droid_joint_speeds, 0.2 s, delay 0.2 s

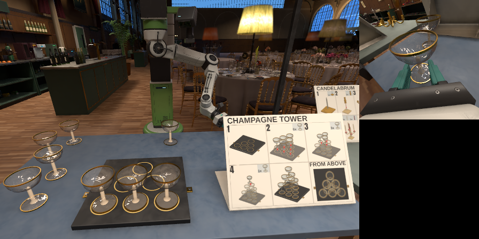R joints -106 79 133 113 28 -55 64, 646 433 51, 72 61 -34, 65 -76 0, 45. Torso joints 413. Base. Camera 1528 78 487, -92 5 -38, 6 100 -1

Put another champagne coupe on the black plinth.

[0.11, -0.05, -0.05, -0.21, -0.01, 0.10, -0.04, 0.72, 0.000, 0.000, 0.000, 0.00]
